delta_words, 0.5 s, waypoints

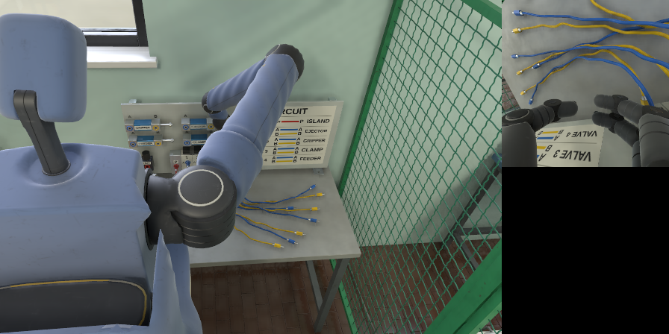R 20 1148 1247, 35 94 -1, -89 33 33, 23, tips 0 -23 159, 15 22 159, -15 22 160. Base. Camera 1289, 3 68 74, 100 -5 0

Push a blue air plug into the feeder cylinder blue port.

R right 186 down 52 away 8 tipaway 6 cw 14 tipleft 10t500500500i500501500m500500500 B500500500
